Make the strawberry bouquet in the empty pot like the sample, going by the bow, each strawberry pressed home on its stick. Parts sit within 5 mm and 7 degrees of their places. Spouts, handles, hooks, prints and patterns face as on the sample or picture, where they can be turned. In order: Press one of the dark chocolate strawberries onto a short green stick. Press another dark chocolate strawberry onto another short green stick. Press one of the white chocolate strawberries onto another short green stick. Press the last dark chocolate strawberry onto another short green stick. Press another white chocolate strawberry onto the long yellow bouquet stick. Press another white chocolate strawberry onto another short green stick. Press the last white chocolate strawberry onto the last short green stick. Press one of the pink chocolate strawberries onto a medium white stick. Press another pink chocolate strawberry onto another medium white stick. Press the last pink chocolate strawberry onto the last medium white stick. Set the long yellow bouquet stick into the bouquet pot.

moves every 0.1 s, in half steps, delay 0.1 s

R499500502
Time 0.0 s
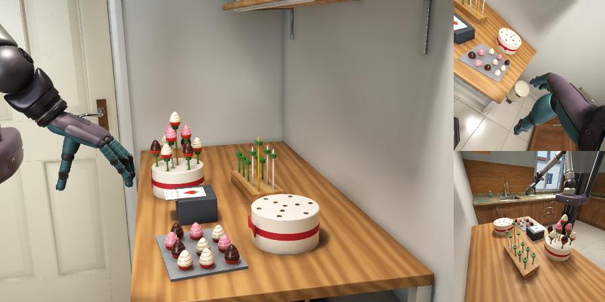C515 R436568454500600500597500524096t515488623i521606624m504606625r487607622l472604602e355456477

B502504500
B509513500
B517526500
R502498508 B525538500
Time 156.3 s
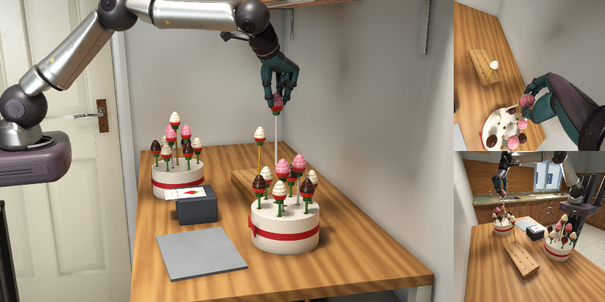C515 R528549549500600500564500577027t515525624i524568625m506568625r490543556l478542551e430491556

R498578441498514499500
R487590458501514498500
R479584477501512498500
R477568487
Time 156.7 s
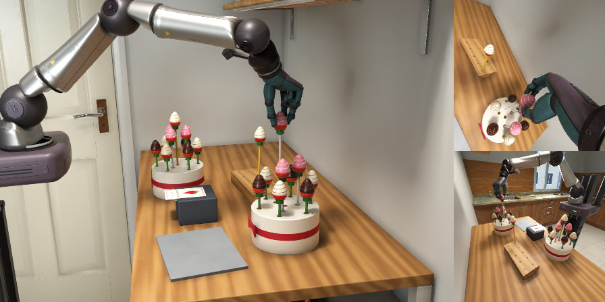C515 R529561538501600500570500571027t515525624i524568625m506568625r490543556l478542551e433494552

R483540493t500512498i499494499e501498510
R489520498t500511498i499495499
R494506498500502500500m501495499
hold
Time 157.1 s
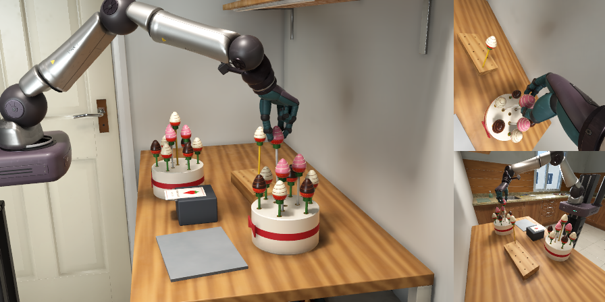C515 R527568537501600500572499569027t514525624i524567625m506568625r490543556l478542551e433493553

hold
R497498501
hold
R498502499
R497506498
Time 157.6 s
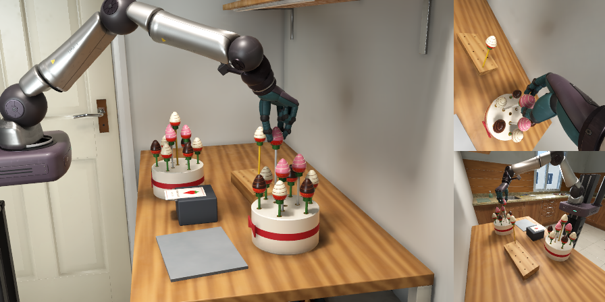C515 R527568537501600500573499569027t514526624i524567625m507568625r490543556l478542551e433493553

R497510498
R497512498
R498514499
R497514501
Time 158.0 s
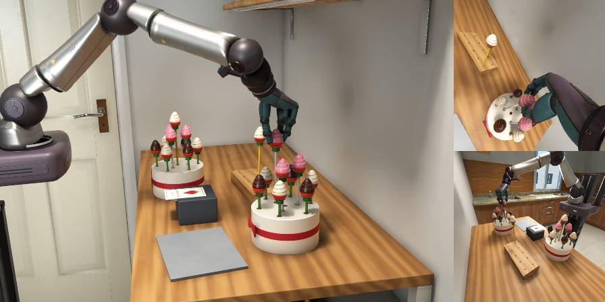C515 R526570536501600500573499569027t514526624i524567625m507568625r490543556l478542551e433494553

R497512501t502511497m499494498
R497508501
hold
hold
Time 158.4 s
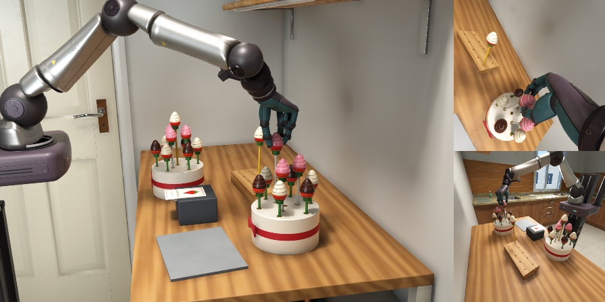C515 R526572536501600500573499569027t515526624i524568625m506568625r490543556l478542551e433494553

hold
R497520501
R497540501
R497558501
R498560499
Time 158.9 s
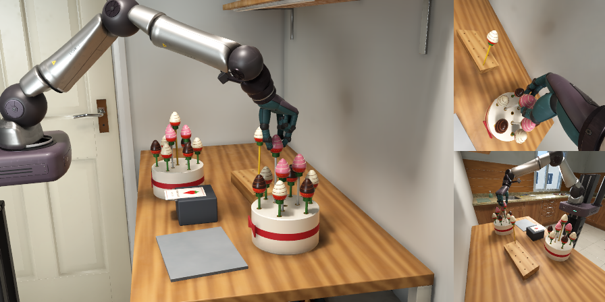C515 R526575536501600500572499569027t515526624i524568625m506568625r490543556l478542551e434495553

R497552501
R497538501t501508498i499496499m500496498
R497524501t500503500i500499500m500498500
R496516499t500499500i500501500m500501500
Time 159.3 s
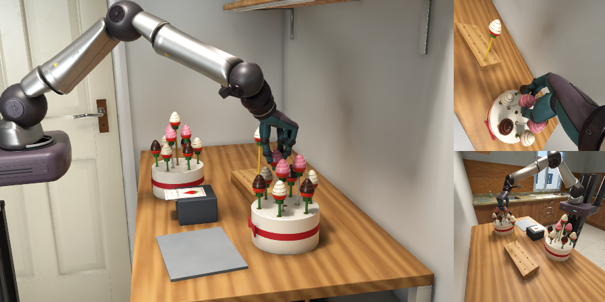C515 R526583537501600500572499569028t515525624i524568625m506568625r490543556l478542551e436498552

Rt500497500i500503500m500503500
Rt500495500i500505500m500505500
Rt500492500i500509500m500509500r500498503l501498503
Rt500494500i500506500m500506500r500497504l500499503
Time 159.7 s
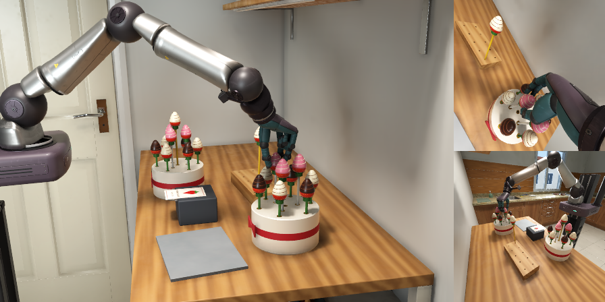C515 R526585537501600500573499569034t515522624i524571625m506571625r490543556l478542551e436498552

Rt500497500r500500505l500499504
Rr500500503l500499502
Rr500500502l501498504
R499494502r500500502
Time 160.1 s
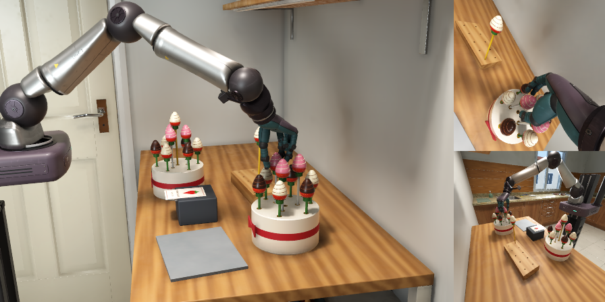C515 R526585536501600500573499569045t515517624i524577625m506577625r490541561l478541555e436498552

R498478511r500500502
R495456526r500500502l501500502
R492442559r500500502e475470541
R487436592r500500502l500500501e467462557
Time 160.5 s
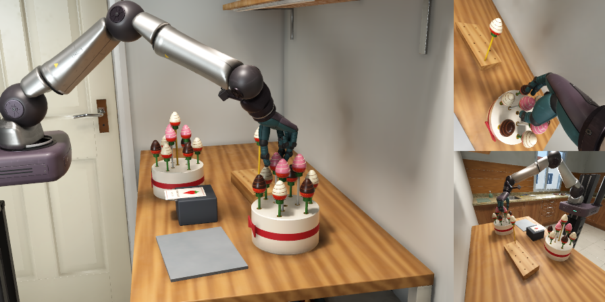C515 R526583538501600500573499569045t515517624i524577625m506577625r490541564l479539558e436497552

R486444620e464462570
R484454633r500499501e461464570
R483464639e463470571
R483472642
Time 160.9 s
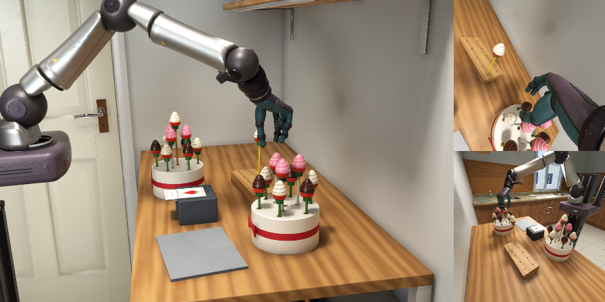C515 R525574554501600500573499569045t515517624i524577625m506577625r490541566l478539559e430491562

R482476644
R482482644
R483486635
R485492622
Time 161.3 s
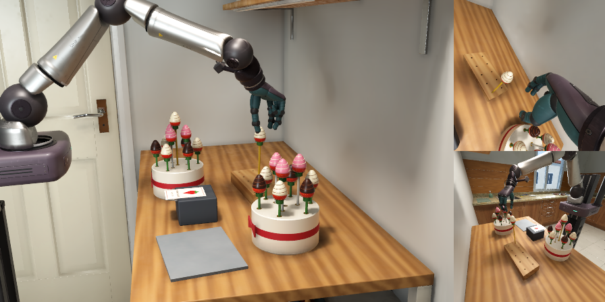C515 R523571573501600500573499569045t515517624i524577625m506577625r490540566l478539559e424487572

R488498595
R491504568e493508536
R494506539
hold
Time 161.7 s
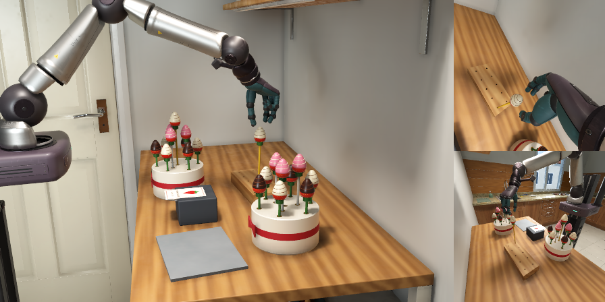C515 R521570592501600500572500569045t515517624i524577625m506577625r490540566l478539559e421487579

hold
hold
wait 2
R497498498499500502500
R498498496
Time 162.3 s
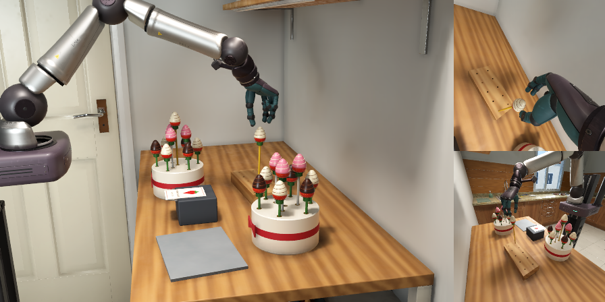C515 R521571595501600500573499569045t515517624i524577625m506577625r490540566l478539559e421487581

hold
hold
hold
R499528497
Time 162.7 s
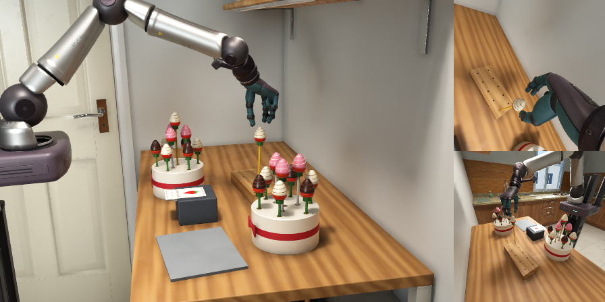C515 R521571595500600499573500569045t515517624i524577625m506577625r490540566l478539559e421487581

R498552499
R498564499
R498556499t500506500i500494500m500494500
R499536497t500512500i500488500m500488500
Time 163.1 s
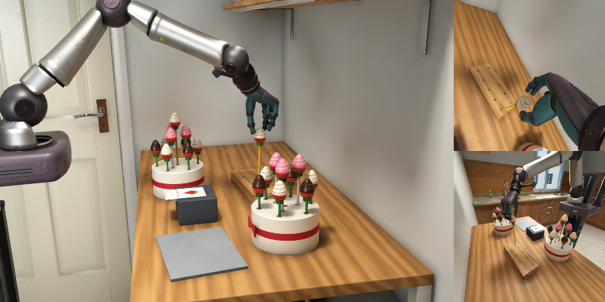C515 R521578595500600499573501569045t515517624i524576625m506577625r490540566l478539559e423489581

R498520499t500512500i500488500m500488500
R498508499t500503500i499498500m500499500
Rt501508498i499498499m500499499r500500498l501501499
Rt502515496i499495498m500497498r500500497l501500497
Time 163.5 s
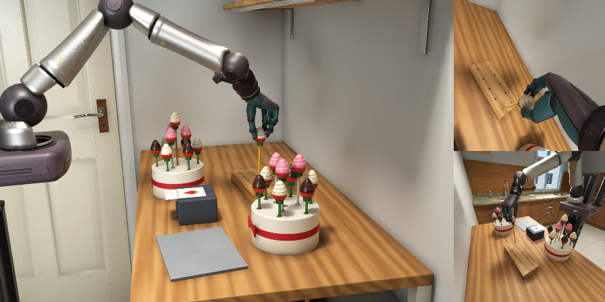C515 R521581595500600499573500569030t514524625i524568626m506569625r490540566l478539559e424490581

Rt502516495i499492497m500493497r500500497l501500497
Rt502516496i499489498m500491498r500500497l501500497
Rm500492498r500500497l501501497
Rr500500497
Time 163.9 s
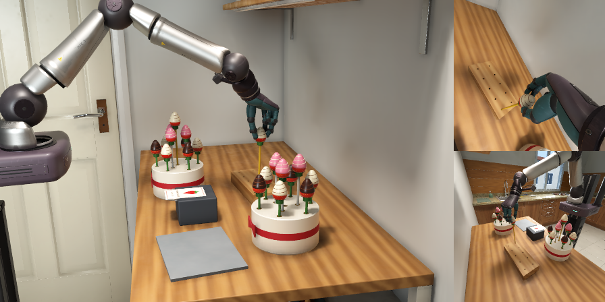C515 R521581595500600499573500569027t515526624i524568625m506568625r490540562l479539556e424490580

Rr500500497l500500498
R497498498r500501497l500500498
R497478498
R497452498
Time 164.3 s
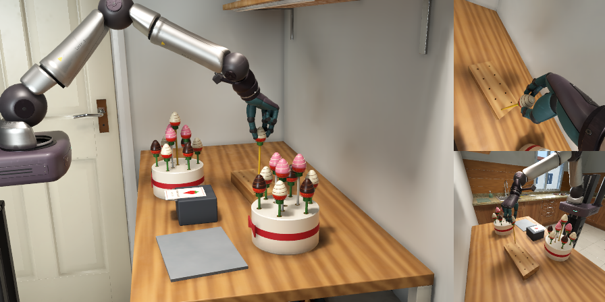C515 R521581595500600499573500569027t515526624i524568626m506567625r490540558l479540553e424490580

R498422499r499501498l500501499
R498402496
R499392483501498498500e474474495
R502388463i498491497r500502499l500501499
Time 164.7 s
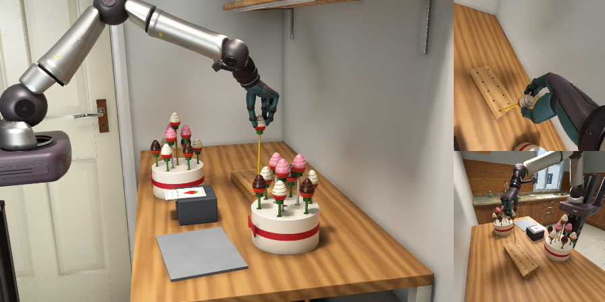C515 R521572595500600499573500569027t515526624i524568626m506567625r490541557l479541552e421487580

R507392438501500496500
R510398411500500493500
R512406393499500490500
R514412380499500490500t502511497i499493498m500496498
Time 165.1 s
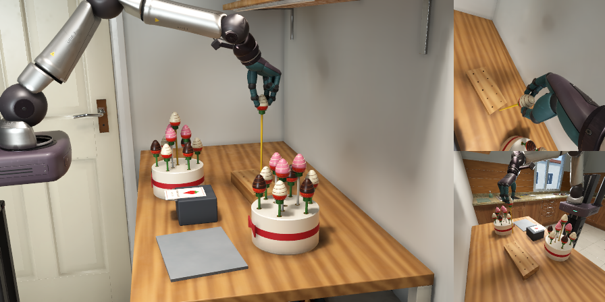C515 R522554586503600500572498569027t515526624i524568625m506567625r490543556l478542551e418483577

R513416377498500489500m500496499
R515420376499500490500e508496451
R515422376499500490500e513502451
R514422373499500490500
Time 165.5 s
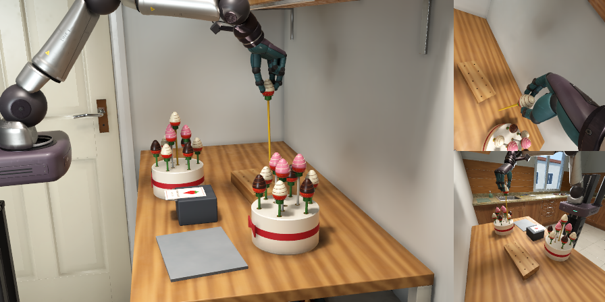C515 R525541567509600499572495569027t515525624i524568625m506567625r490543556l478542551e418481569

R513426375498500492500
R510432375498500492500
R506448385498500496500
R504468400497500501500
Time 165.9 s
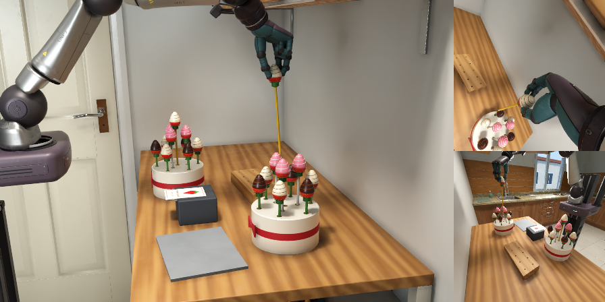C515 R527530548513599498572492569027t515525624i524568625m506567625r490543556l478542551e421482560

R502494420498500506500
R503516437499500509500
R505538453499500509500
R507554464499500509500
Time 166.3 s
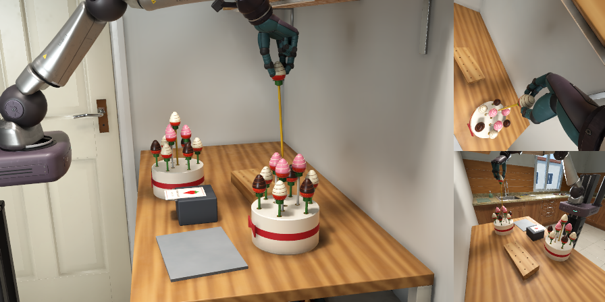C515 R528529535510599497572494569027t515525624i524568625m506567625r490543556l478542551e425485552

R511576476501500510500
R514594483503500509500e537542491
R515608488503502509500
R513608492503500509500
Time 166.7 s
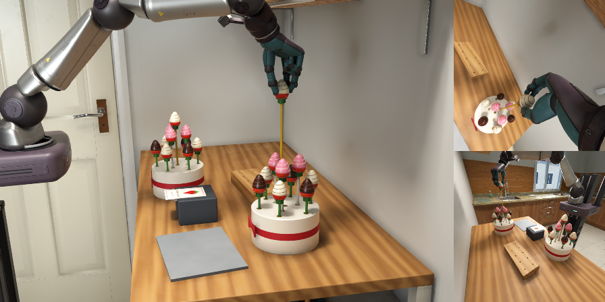C515 R530541531505600498572498569027t515525624i524568625m506567625r490543556l478542551e430490549

R510592495t500512498
R505570496502500504500
R501542498
hold
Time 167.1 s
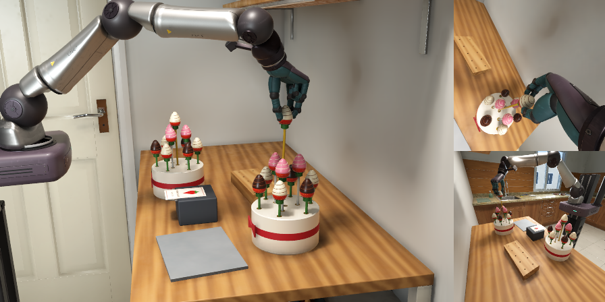C515 R532555530501600499572499569027t514525624i524568625m506567625r490543556l478542551e434496548

hold
hold
hold
Rt503512497i499494499
hold
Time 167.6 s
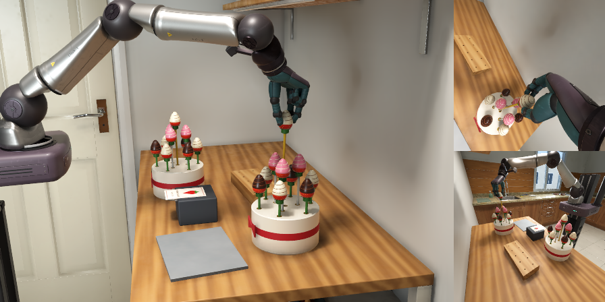C515 R532557530501600500572499569027t514525624i524568625m506567625r490543556l478542551e435497548

hold
R499498502
hold
hold
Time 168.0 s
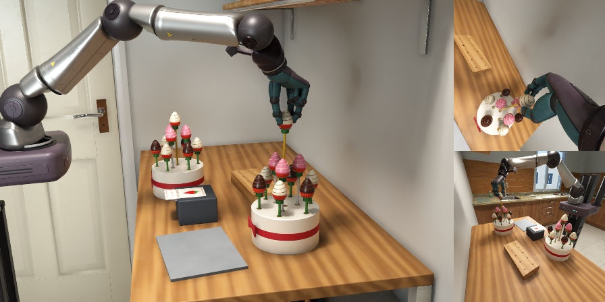C515 R532557530501600500572499569027t515526624i524569626m506568625r490543556l478542551e435497548

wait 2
R498498499
R502500497
R506502494t500511497m500495498
R507504493
R504508493
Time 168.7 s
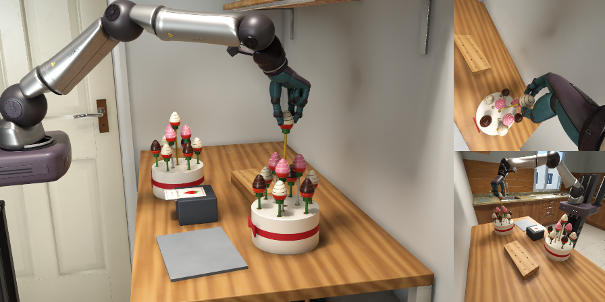C515 R533557530501600500572499569027t515526624i524568626m506568625r490543556l478542551e436498547

R502510497
R498512499
R497514501
R497514501
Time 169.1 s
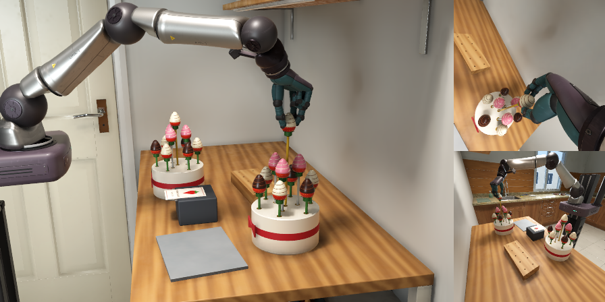C515 R534558529501600500572499569027t514526624i524568626m506567625r490543556l478542551e436499546

R497498501t502513497i499493498
Rt502514497i499492498m500494498
hold
hold
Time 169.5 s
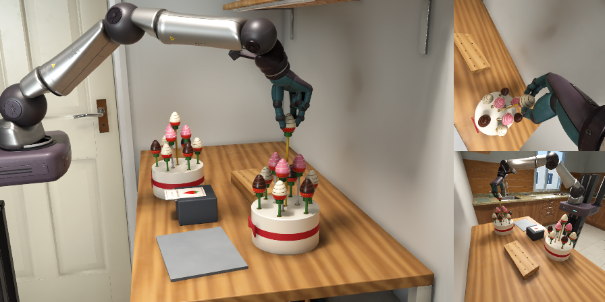C515 R534559529502600500572499569027t514526624i524568625m506567625r490543556l478542551e436499546

Rt503514497
hold
Rt502512497i499493498m500495498
R498494499t502511497
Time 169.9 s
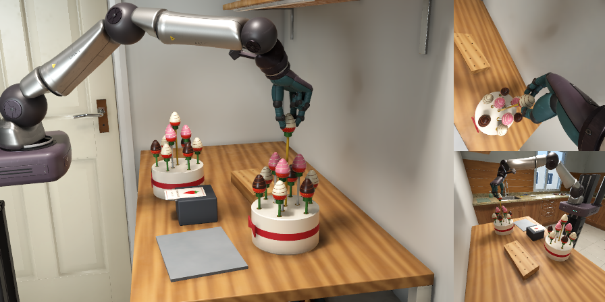C515 R534559529501600500572499569027t515526624i524568625m506567625r490543556l478542551e436499546

R498486499499500502500
R498484499i499494499m500496499
hold
hold
